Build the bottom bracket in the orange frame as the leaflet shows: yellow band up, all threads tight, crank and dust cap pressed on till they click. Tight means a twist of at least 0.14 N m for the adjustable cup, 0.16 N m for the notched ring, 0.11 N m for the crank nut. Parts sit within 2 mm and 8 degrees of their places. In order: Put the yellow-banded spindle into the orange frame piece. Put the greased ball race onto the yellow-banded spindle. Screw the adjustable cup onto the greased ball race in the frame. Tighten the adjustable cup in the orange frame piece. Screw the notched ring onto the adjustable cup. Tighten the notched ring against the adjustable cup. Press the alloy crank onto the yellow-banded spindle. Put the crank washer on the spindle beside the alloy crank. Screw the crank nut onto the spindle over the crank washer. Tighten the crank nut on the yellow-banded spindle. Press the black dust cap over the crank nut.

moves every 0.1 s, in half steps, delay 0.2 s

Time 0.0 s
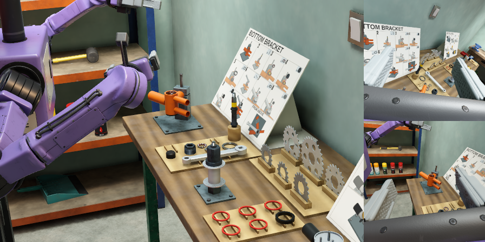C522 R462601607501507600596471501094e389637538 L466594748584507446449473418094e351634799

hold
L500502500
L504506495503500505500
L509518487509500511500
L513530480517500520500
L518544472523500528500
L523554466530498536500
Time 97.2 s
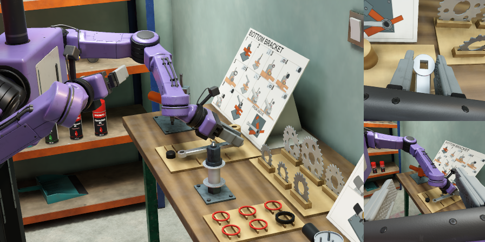C522 R447601584526507596593471477094e359637535 L529675656582556506507500400034e460624728

L433404566501566502500
L432406567501568502500
L428408570498568501500
L425412572498568501500
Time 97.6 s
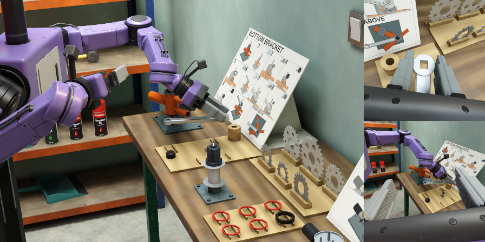C522 R446601584526507596593471477094e359637535 L519659667579557477471501404034e454618756

L421416577498568501500
L419424581498570501500
L416434584498570501500
L412450589497570499500
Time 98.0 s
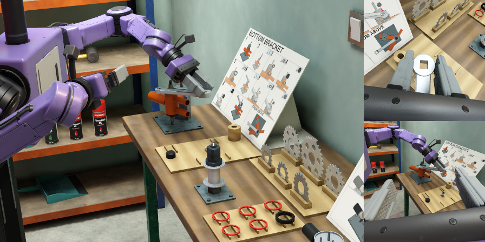C522 R446601584526507596593471477094e359637535 L506645679564558449437501422034e436614780

L411468590497568499500
L412492589497566499500
L420510582497562499500
L438518563497548499500
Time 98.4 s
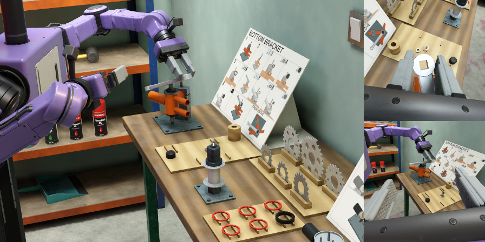C522 R446601584526507596593471477094e359637535 L491638694539558428412501452034e415616793

L460520549500534500500
L482516535502520499500
hold
hold
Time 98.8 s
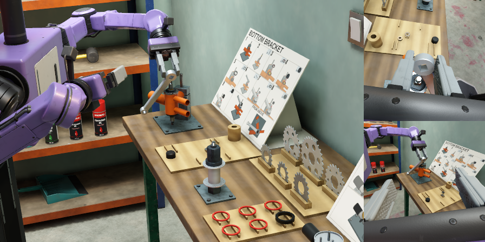C522 R446601583526507596593471477094e359637535 L480640703519556419403500477033e403618797

hold
hold
hold
L508506505504496500500
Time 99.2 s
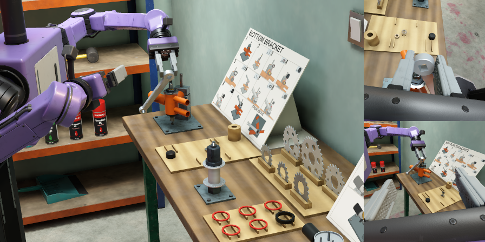C522 R446601583526507596593471477094e359637535 L479640704516556419402500480033e402618797

L506504501504494500500
L503504493
L503500479502490499500
L505498463502482499500
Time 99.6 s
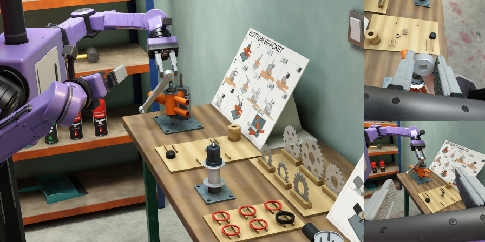C522 R446601584526507596593471477094e359637535 L479641704518557420402500479033e402618797

L507494448500472500500
L512494438500464500500
L523494428500456500500
L534496424499450498500
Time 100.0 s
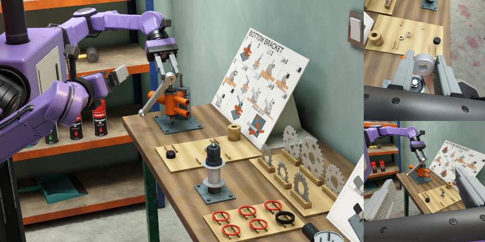C522 R447601584526507596593471477094e359637535 L480641698527558423405501468033e404618797

L545496422499446498500
L552496422499444498500e606480454
L558496423499442498500e620482435
L563496424499440498500
